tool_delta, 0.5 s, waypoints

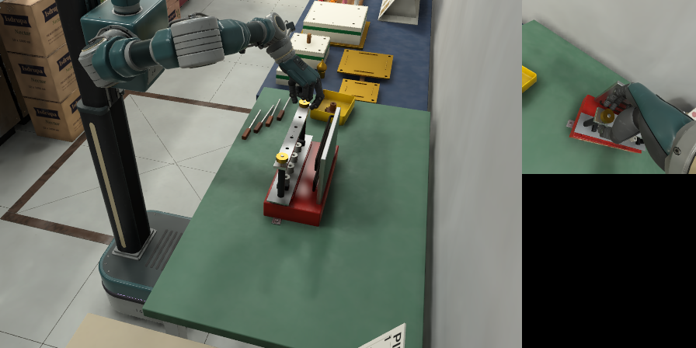R 125 725 1170, 1 100 -1, 90 -1 -44, 38, tips 15 20 124, 24 73 125, 6 73 125, -10 40 66, -22 39 60. Base. Camera 918, 0 65 76, 100 -1 0

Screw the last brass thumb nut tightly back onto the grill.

R499501498500500506488t500505500i500493500m500492500r500500500l500500500 B500500500
